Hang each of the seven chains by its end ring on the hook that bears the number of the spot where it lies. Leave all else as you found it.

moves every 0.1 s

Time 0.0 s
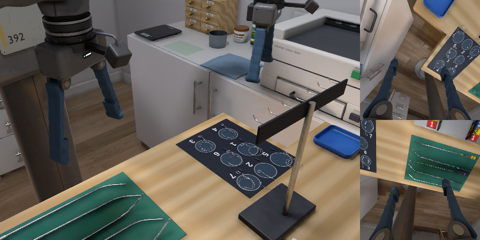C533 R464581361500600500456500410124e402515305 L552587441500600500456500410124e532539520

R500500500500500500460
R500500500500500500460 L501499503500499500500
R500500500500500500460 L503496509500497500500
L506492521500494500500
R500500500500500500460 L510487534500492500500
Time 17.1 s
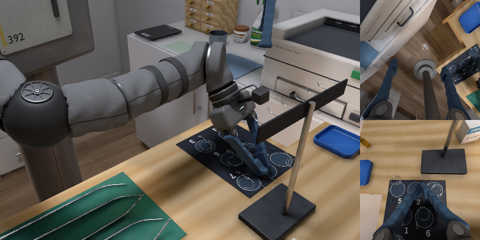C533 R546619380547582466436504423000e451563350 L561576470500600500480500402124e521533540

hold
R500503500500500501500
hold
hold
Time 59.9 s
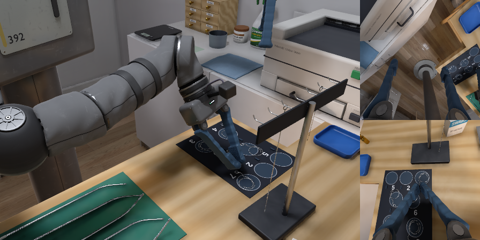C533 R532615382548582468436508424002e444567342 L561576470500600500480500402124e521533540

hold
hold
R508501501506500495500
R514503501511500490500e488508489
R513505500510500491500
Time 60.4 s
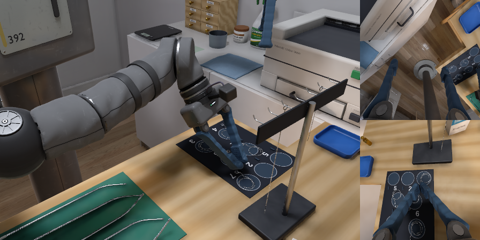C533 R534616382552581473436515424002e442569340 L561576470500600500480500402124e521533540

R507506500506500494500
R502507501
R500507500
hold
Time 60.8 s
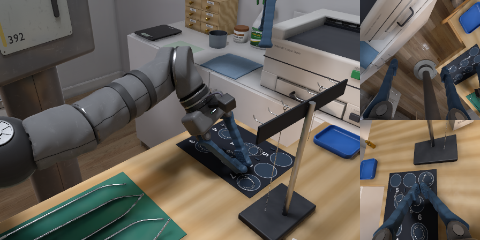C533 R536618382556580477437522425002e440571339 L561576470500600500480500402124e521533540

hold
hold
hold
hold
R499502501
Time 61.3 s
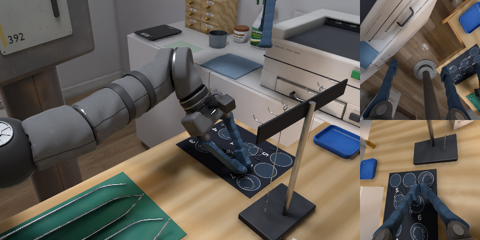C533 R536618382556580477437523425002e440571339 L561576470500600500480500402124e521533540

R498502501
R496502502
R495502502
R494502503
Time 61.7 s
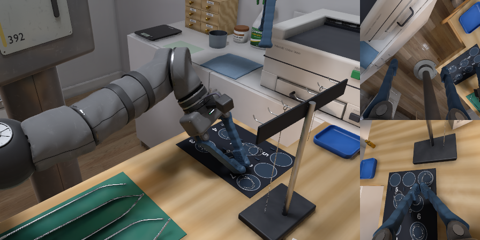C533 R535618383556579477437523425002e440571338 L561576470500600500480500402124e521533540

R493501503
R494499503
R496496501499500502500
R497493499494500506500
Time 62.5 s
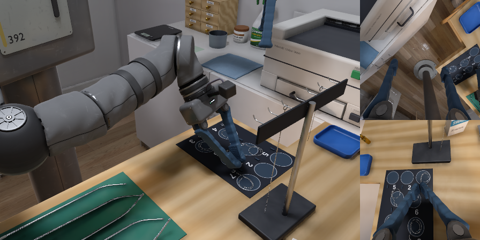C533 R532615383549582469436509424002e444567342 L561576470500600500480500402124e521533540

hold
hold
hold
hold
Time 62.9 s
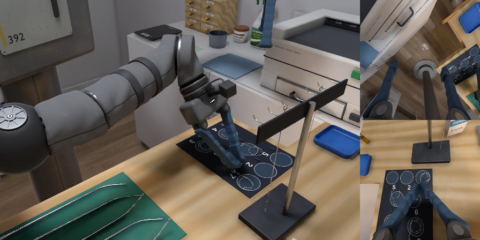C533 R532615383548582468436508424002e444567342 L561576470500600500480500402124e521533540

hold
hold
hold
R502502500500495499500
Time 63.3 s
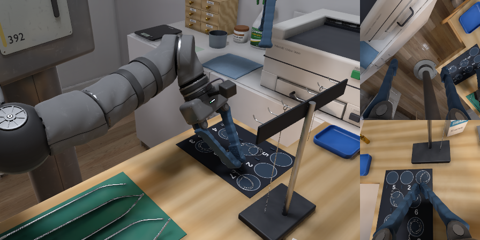C533 R532615383548582468436508424002e444567342 L561576470500600500480500402124e521533540

R503503501501490499500
R504504501502487498500
R504503501502487498500
R502504500502491499500
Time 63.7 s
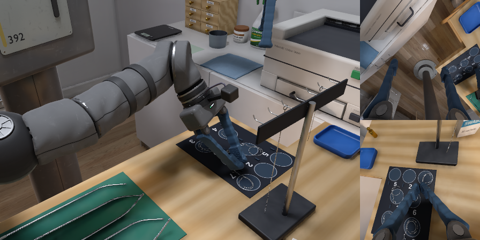C533 R534617383554581477448510415002e441568338 L561576470500600500480500402124e521533540

R501506500
R500506500501498500500
R500506500
R499504498
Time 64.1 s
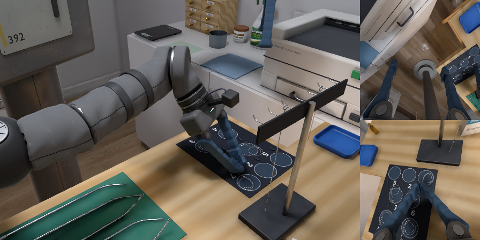C533 R534618383554581479450511414002e440570337 L561576470500600500480500402124e521533540

R498503497
R497503496498500501500
R497503494496500502500
R497504494495500503500
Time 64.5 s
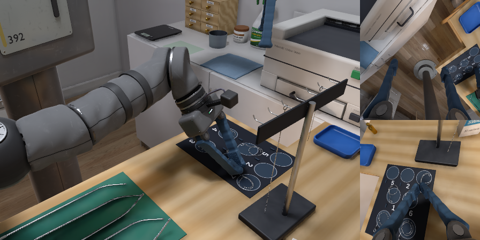C533 R533619382554581477451509414001e439570337 L561576470500600500480500402124e521533540

R497503494495500504500
R497503495496500503500
hold
R499504498
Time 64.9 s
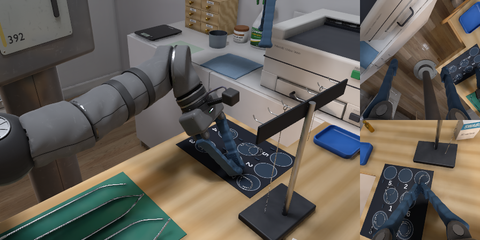C533 R532618380552582474450504413000e440568337 L561576470500600500480500402124e521533540

hold
hold
R500506500
R500507500
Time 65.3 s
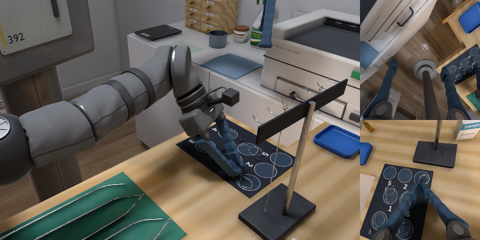C533 R532619380552582474450504413000e440568337 L561576470500600500480500402124e521533540

R500508500
hold
R500506500
hold
hold
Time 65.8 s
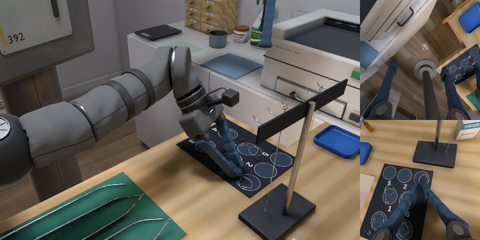C533 R532619380552582474450504413000e440569337 L560576470500600500480500402124e521533540

R499499500e502495499
R499491501
R498480501496499501500
R498470500491497501500
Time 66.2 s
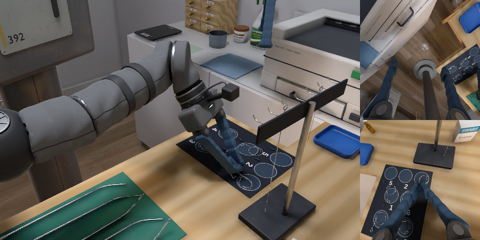C533 R532616380551582473451502413000e441566337 L561576470500600500480500402124e521533540

R497465500485494502500
R497465498481493502500
R496464497479492502500
R496465495478492502500
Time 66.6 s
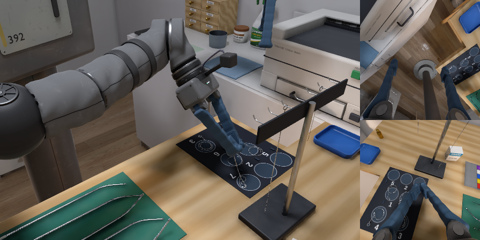C533 R530602380553575460459481411000e446558339 L561576470500600500480500402124e521533540

R495465494478492503500
R494466493478492503500
R494466492478492503500
R494466491478491503500
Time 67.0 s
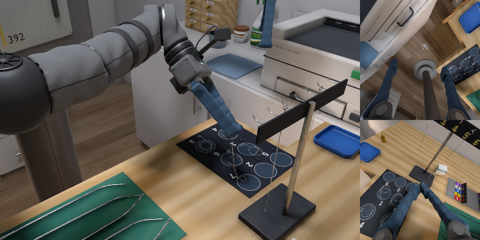C533 R528590377556563447469456416000e449549340 L561576470500600500480500402124e521533540

R494466488478492503500
R494467487478492503500
R493468485478492503500
R493468484477492503500
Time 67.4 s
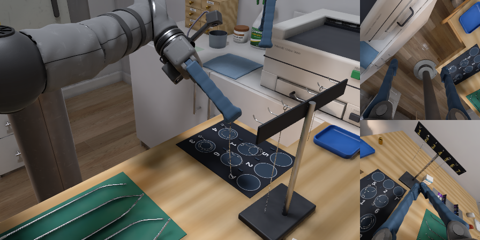C533 R526580373560551439478437426000e449540339 L561576470500600500480500402124e521533540

R493469482478492502500
R494470480478492502500
R495472478478492502500
R496474477478492503500
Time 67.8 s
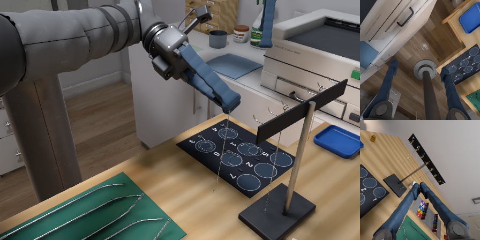C533 R524568365567533433488416447000e446533335 L561576470500600500480500402124e521533540

R498475475478491503500
R499477473478491503500
R502480471478492502500e481477482
R505484471478492502500e482474485
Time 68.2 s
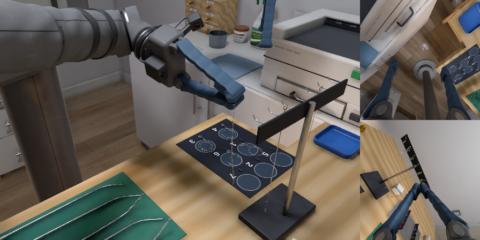C533 R524560356573517434495405470000e441527328 L561576470500600500480500402124e521533540

R508489472478492502500e484474489
R510493476479491503500
R509496482481492502500
R507498489485494502500
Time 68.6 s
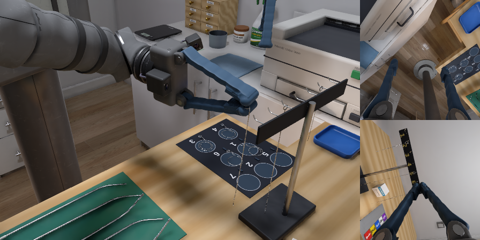C533 R528558348579502439499400495000e436519325 L561576470500600500480500402124e521533540

R504499494
hold
hold
R500500500500500500500
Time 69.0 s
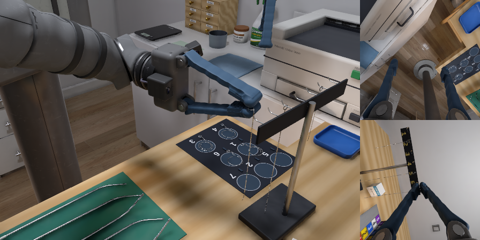C533 R528557347580500440500400500000e435517325 L561576470500600500480500402124e521533540

hold
hold
hold
hold
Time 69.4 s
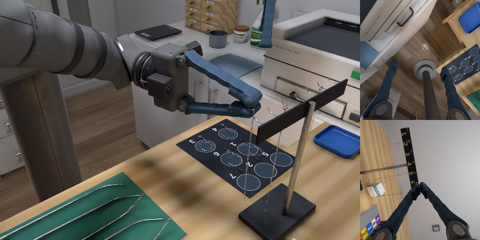C533 R528557347580500440500400500000e435517325 L561576470500600500480500402124e521533540

hold
hold
hold
hold
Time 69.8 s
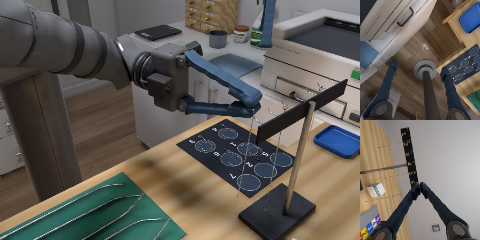C533 R528557347580500440500400500000e435517325 L561576470500600500480500402124e521533540

hold
hold
hold
hold
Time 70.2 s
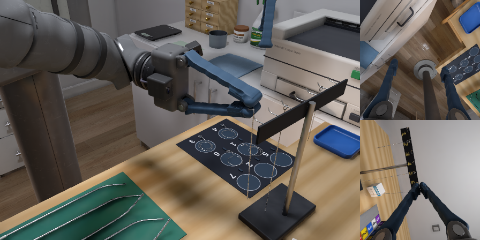C533 R528557347580500440500400500000e435517325 L561576470500600500480500402124e521533540

hold
hold
hold
hold
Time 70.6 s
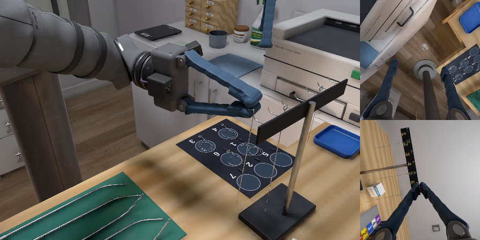C533 R528557347580500440500400500000e435517325 L561576470500600500480500402124e521533540

hold
hold
hold
hold
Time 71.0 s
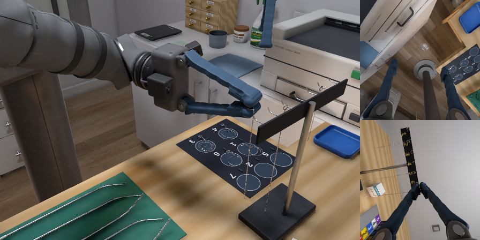C533 R528557347580500440500400500000e435517325 L561576470500600500480500402124e521533540

hold
hold
hold
hold
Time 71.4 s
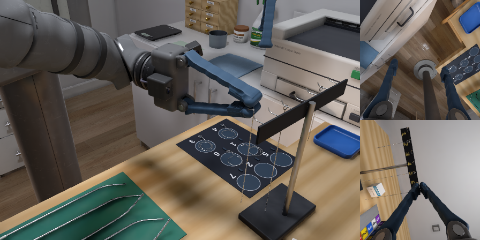C533 R528557347580500440500400500000e435517325 L561576470500600500480500402124e521533540

hold
hold
hold
hold
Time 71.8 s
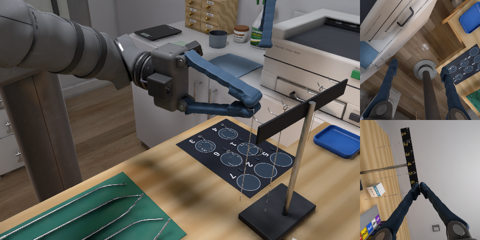C533 R528557347580500440500400500000e435517325 L561576470500600500480500402124e521533540

hold
hold
hold
hold
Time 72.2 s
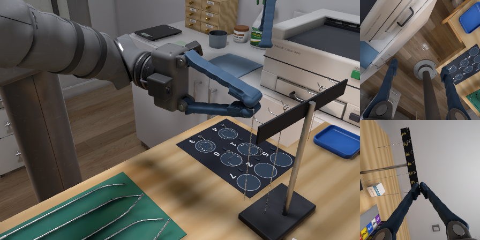C533 R528557347580500440500400500000e435517325 L561576470500600500480500402124e521533540

hold
hold
hold
hold
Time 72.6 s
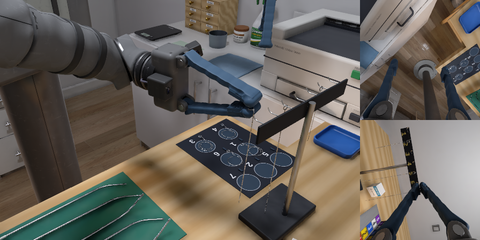C533 R528557347580500440500400500000e435517325 L561576470500600500480500402124e521533540

hold
hold
hold
hold
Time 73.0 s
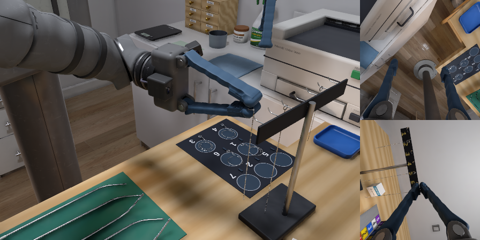C533 R528557347580500440500400500000e435517325 L561576470500600500480500402124e521533540

hold
hold
hold
hold
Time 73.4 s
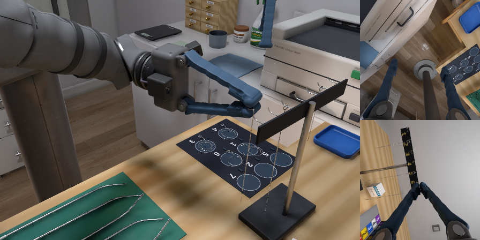C533 R528557347580500440500400500000e435517325 L561576470500600500480500402124e521533540

hold
hold
hold
hold
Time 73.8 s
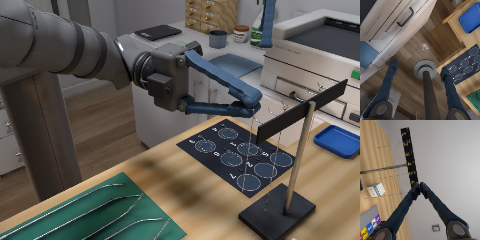C533 R528557347580500440500400500000e435517325 L561576470500600500480500402124e521533540

hold
hold
hold
hold
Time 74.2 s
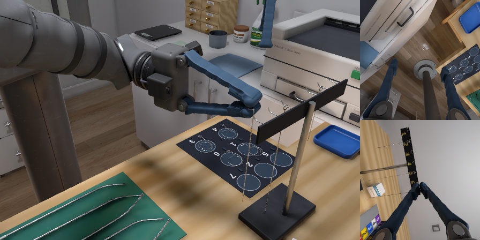C533 R528557347580500440500400500000e435517325 L561576470500600500480500402124e521533540

hold
hold
hold
hold
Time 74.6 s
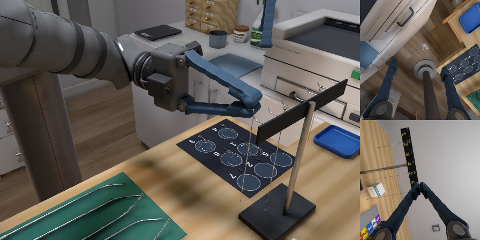C533 R528557347580500440500400500000e435517325 L561576470500600500480500402124e521533540

hold
R500501498
R500501496500500501500
R500502495
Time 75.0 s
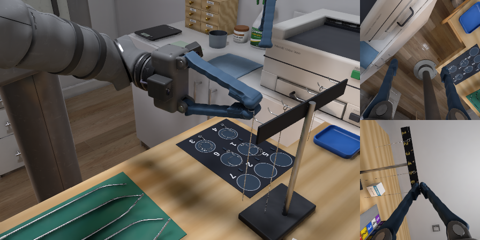C533 R528558346580500440500400500000e435517325 L561576470500600500480500402124e521533540

R501501496
R501501497
R501501498
R501502499
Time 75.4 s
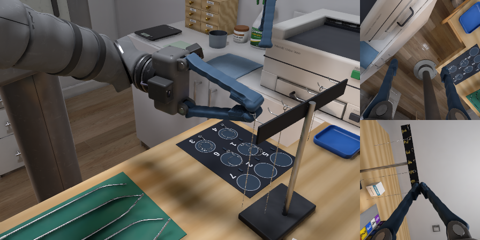C533 R529558345580500440500400500000e435517324 L561576470500600500480500402124e521533540

R501502499
R501503499
R500503499
hold
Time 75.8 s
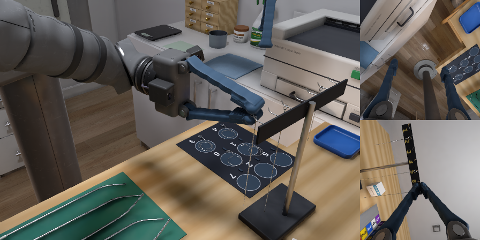C533 R529559345580500440500400500000e435517324 L561576470500600500480500402124e521533540

hold
hold
hold
hold
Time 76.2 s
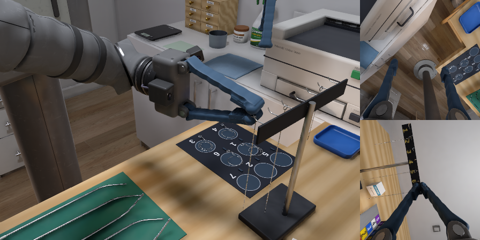C533 R529559345580500440500400500000e435517324 L561576470500600500480500402124e521533540

hold
hold
hold
hold
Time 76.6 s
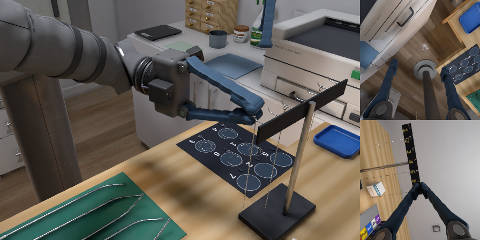C533 R529559345580500440500400500000e435517324 L561576470500600500480500402124e521533540

hold
hold
hold
hold
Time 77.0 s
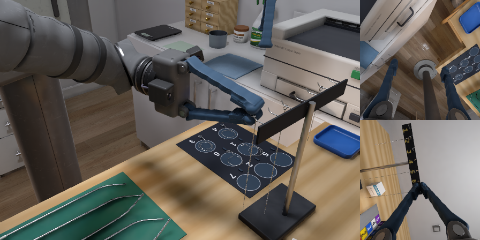C533 R529559345580500440500400500000e435517324 L561576470500600500480500402124e521533540

hold
hold
hold
hold
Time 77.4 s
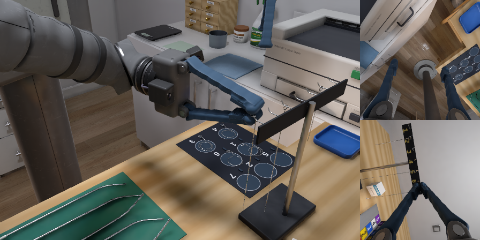C533 R529559345580500440500400500000e435517324 L561576470500600500480500402124e521533540

hold
hold
hold
hold
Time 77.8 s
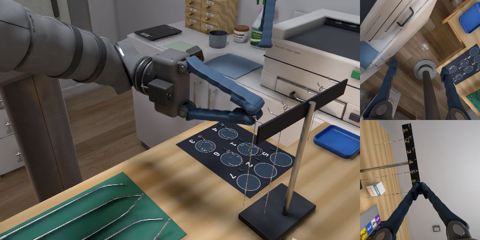C533 R529559345580500440500400500000e435517324 L561576470500600500480500402124e521533540

hold
hold
hold
hold
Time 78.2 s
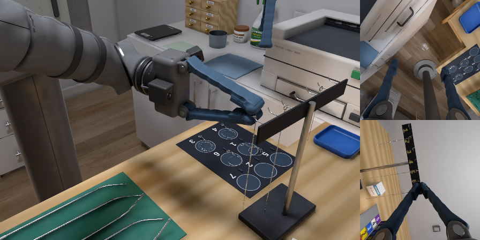C533 R529559345580500440500400500000e435517324 L561576470500600500480500402124e521533540

hold
hold
hold
hold
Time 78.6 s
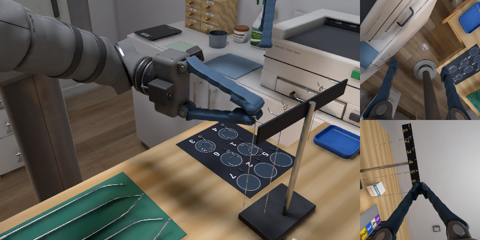C533 R529559345580500440500400500000e435517324 L561576470500600500480500402124e521533540

hold
hold
hold
hold
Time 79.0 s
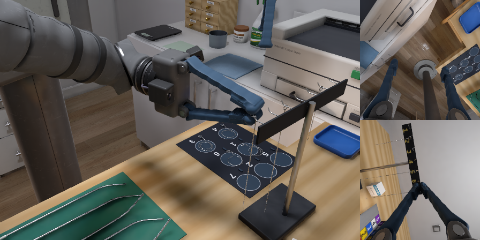C533 R529559345580500440500400500000e435517324 L561576470500600500480500402124e521533540

R500501500500500500507
hold
hold
hold
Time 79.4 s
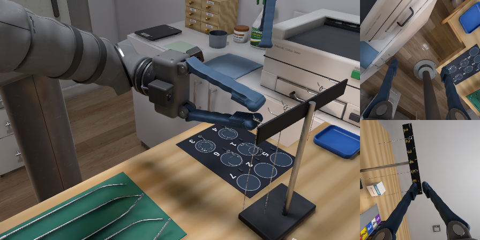C533 R529559345580500440501400500013e435518324 L561576470500600500480500402124e521533540

hold
hold
hold
R500501501
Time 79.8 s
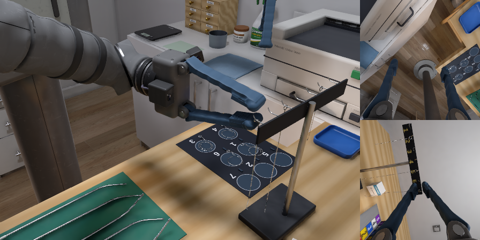C533 R529559345580500440500400500013e435518324 L561576470500600500480500402124e521533540

R499503501
R499506503
R498509504
R497510507e505507503
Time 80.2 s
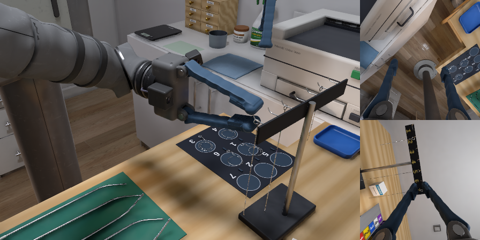C533 R528562346580500441501400500013e435519324 L561576470500600500480500402124e521533540

R495511509
R493509513
R491508515
R493504512
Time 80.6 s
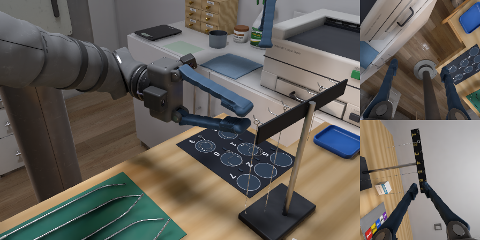C533 R526565350580500441500400500013e437523325 L561576470500600500480500402124e521533540

R497502507
hold
hold
hold
